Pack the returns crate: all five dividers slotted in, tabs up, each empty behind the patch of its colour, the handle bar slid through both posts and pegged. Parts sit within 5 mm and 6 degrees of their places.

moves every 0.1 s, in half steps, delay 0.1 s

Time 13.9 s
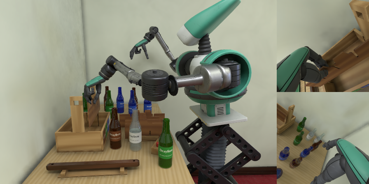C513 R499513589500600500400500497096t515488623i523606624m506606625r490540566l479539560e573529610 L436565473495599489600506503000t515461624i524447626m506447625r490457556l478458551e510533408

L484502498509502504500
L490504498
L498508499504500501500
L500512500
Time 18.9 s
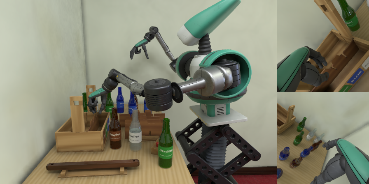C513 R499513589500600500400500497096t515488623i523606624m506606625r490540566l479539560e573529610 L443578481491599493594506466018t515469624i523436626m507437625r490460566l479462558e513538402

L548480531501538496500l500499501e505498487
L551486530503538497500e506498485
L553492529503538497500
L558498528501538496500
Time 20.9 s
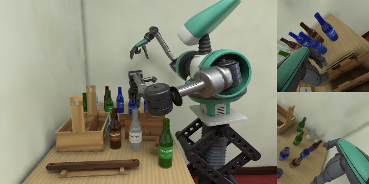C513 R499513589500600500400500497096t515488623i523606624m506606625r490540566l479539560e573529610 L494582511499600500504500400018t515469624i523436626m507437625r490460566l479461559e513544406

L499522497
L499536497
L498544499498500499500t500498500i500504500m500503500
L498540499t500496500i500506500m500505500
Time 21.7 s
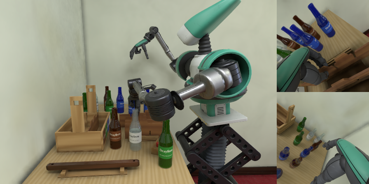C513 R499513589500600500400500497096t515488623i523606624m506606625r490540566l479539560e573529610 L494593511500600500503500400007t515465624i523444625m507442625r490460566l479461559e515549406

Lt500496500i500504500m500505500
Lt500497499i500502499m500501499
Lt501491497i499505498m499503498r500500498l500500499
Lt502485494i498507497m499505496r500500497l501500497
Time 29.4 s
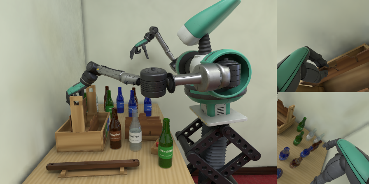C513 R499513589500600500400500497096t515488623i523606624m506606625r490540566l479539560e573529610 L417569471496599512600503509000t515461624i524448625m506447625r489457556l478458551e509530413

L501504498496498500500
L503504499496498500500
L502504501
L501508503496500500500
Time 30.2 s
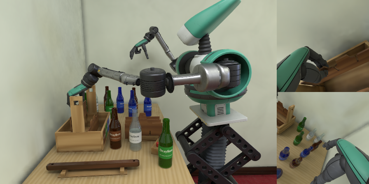C513 R499513589500600500400500497096t515488623i523606624m506606625r490540566l479539560e573529610 L417573472495600505599504509000t515461624i524448625m506446625r489457556l478458551e509531416

L502502501
hold
Li497509497m500507497
L500502500
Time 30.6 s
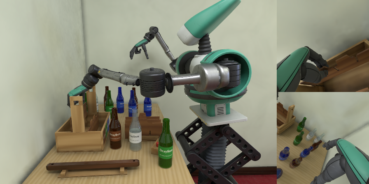C513 R499513589500600500400500497096t515488623i523606624m506606625r490540566l479539560e573529610 L417574473495600504599504509000t515461624i524448625m506446625r489457556l478458551e509531416

L499524502
L500548500e499512502
L500560500e501518503
L499556497
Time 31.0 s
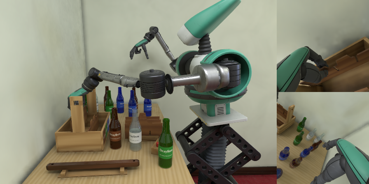C513 R499513589500600500400500497096t515488623i523606624m506606625r490540566l479539560e573529610 L417581473495600504599504509000t515461624i523448626m507447626r489457556l478458551e509534417

L500550500
L502540501
L502528501
L501520498
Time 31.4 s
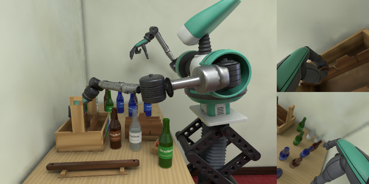C513 R499513589500600500400500497096t515488623i523606624m506606625r490540566l479539560e573529610 L417591473495600504600504509000t515461624i523448626m507447626r489457556l478458551e509538418

L501510498
hold
hold
hold
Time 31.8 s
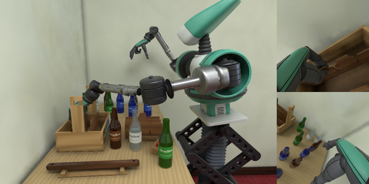C513 R499513589500600500400500497096t515488623i523606624m506606625r490540566l479539560e573529610 L417593473495600504599504509000t515462624i523448626m507446626r489457556l478458551e510539418

L500500500t501488496i498506498m499505498
Lt500496499i499502499m500502499
Lt500501500i500499500m500499500
Lt500501500m500499500
Lt500502500i500498500m500498500
L500496500t500502500i500498500m500498500
L500482500t500505500i500493500m500493500r500501502l500501501
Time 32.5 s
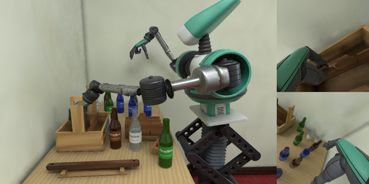C513 R499513589500600500400500497096t515488623i523606624m506606625r490540566l479539560e573529610 L417593473495600504599504509005t515464624i523445626m507444626r489457556l478458551e510539418

L502466501500502500500t500505500i500492500m500493500r501503503
L511456504498510499500t500503500r500502506l500501504
L523454507494520498500t501500500i500498500m500499500r500501504l501501503
L536460512492528499500t500501500i500498500m500499500r500500503l501501506
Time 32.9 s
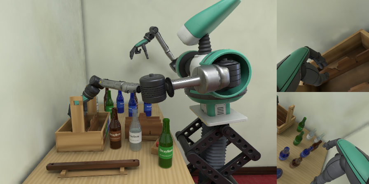C513 R499513589500600500400500497096t515488623i523606624m506606625r490540566l479539560e573529610 L419584473496600502600504502016t515468624i523438626m507438626r490460561l478460554e509535415

L549466516492534499500t500501500r500500502e507482458
L558470517491536501500r500500502l501501504e507482458
L561474519491536501500r500500502l500500502
L564478522492536499500r500500502
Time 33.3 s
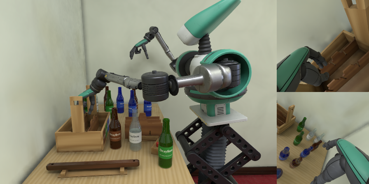C513 R499513589500600500400500497096t515488623i523606624m506606625r490540566l479539560e573529610 L431578477495600497597504476018t515469624i523437626m507437626r490460564l479461559e511532406

L564480522492536499500r500500502l500500501
L562482521493536502500
L564484522492536503500
L566490523492536503500e507490477
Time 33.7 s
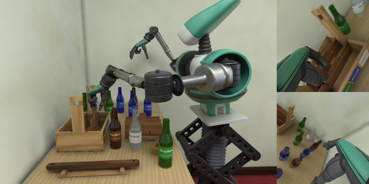C513 R499513589500600500400500497096t515488623i523606624m506606625r490540566l479539560e573529610 L443575481493599493589503454018t515469624i523437626m507437626r490460565l478461560e513532401

L566492523492536503500e508488478
L566496523492536503500
L566498523492536503500
L569508522492536503500
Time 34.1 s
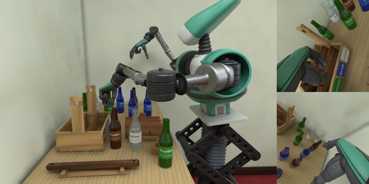C513 R499513589500600500400500497096t515488623i523606624m506606625r490540566l479539560e573529610 L457573486487599489573502431018t515469624i523437626m507437626r490460566l478461560e514530397

L568508524494536504500
L571510522496536505500
L571512521495536507500e505500487
L572514519495536507500
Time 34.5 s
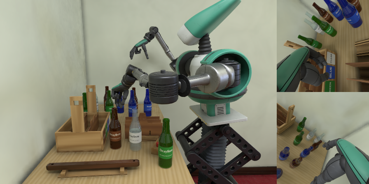C513 R499513589500600500400500497096t515488623i523606624m506606625r490540566l479539560e573529610 L474576492479597490549501413018t515469624i523437626m507437626r490460566l478461560e516531393

L572514519495536507500
L575516517495536507500
L577518516497534507500
L575518516497534507500
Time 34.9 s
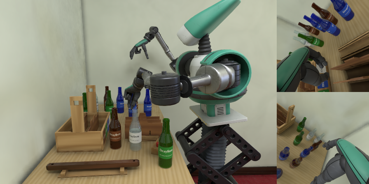C513 R499513589500600500400500497096t515488623i523606624m506606625r490540566l479539560e573529610 L489579496470595493524501403018t515469624i523437626m507437626r490460566l478461560e517533392

L568518513497532507500e503502497
L552512509498526506500
L534506506499516502500
L518506503500508500500
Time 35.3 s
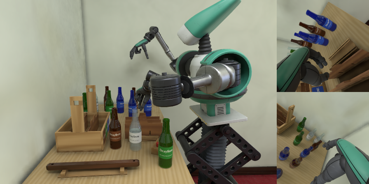C513 R499513589500600500400500497096t515488623i523606624m506606625r490540566l479539560e573529610 L501582499465594498505500400018t515469624i523437626m507437626r490460566l478461560e517533391

hold
hold
hold
L498508499
L498520499
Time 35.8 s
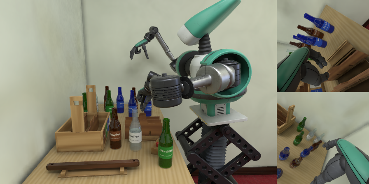C513 R499513589500600500400500497096t515488623i523606624m506606625r490540566l479539560e573529610 L502582499465594498504500400018t515469624i523437626m507437626r490460566l478461560e518534391

L500534500503500499500
L500542500t500497500i501504500m499504500
L500538500t500495500i501506500m499506500
L500526500t500495500i500506500m500506500
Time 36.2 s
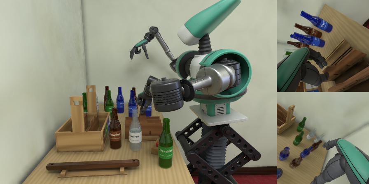C513 R499513589500600500400500497096t515488623i523606624m506606625r490540566l479539560e573529610 L501589499466594499504501400017t515469624i523437626m507438626r490460566l478461560e518537391

L500514500t500495500i500507500m500506500
Lt500495500i500507500m500506500
Lt500495500i500506499m500506499
Lt500499499i499503499m500502499
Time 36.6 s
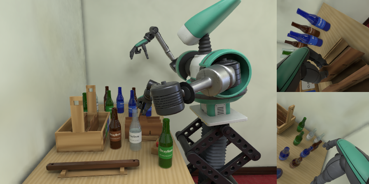C513 R499513589500600500400500497096t515488623i523606624m506606625r490540566l479539560e573529610 L501593499466594499504501400003t515463625i524445626m506445626r490460566l478461560e519540391

Lt501492497i499504498m500503498r500500499l501500499
Lt502486494i498506497m499505496r500500497l501500497
Lt502483493i498507497m499507496
Lt502484494r500500497l501500497
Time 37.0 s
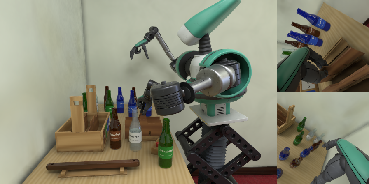C513 R499513589500600500400500497096t515488623i523606624m506606625r490540566l479539560e573529610 L501592499466594499504501400000t515462624i524447625m506447625r490460564l479461558e519539391

L500498500i498508497r500500497l501499497
L500494500
L500480500r500500497l500500498
L500464500r500499497l500500498
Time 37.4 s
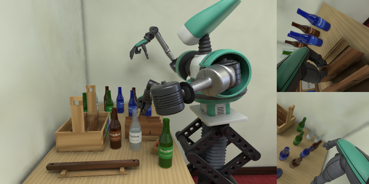C513 R499513589500600500400500497096t515488623i523606624m506606625r490540566l479539560e573529610 L501592499466594499504501400000t515461624i524447625m506447625r490460560l479460555e519539391

L491444501
L478426500e492454499
L457418501t501485495r500499498l500499498e492450499
L437420502e493456508
